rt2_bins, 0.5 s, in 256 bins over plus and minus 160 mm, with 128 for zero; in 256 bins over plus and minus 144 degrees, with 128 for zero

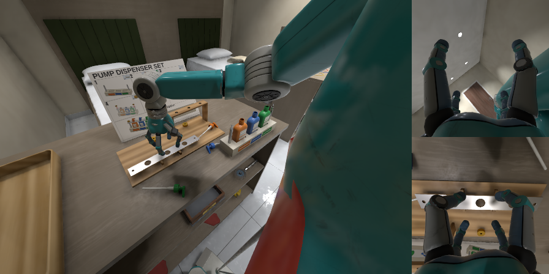R 468 -259 856, -2 2 -100, 82 57 -1, 69, tips 0 -41 123, 42 0 123, 0 41 123, -41 0 123. L 229 105 1491, -71 -41 57, -59 79 -17, 126, tips 0 73 123, 73 0 123, 0 -73 123, -73 0 123. Base. Head -52 41. Camera 128 -66 1212, 46 -59 -66, -78 -62 0

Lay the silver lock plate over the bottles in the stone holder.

0 131 127 127 128 128 127 117 128 129 128 127 128 128 128 127 128 129 128 128 128 128 128 128 128 128 0 128 128 128 128 128 128 128 128 128 128 128 128 128 128 128 128 128
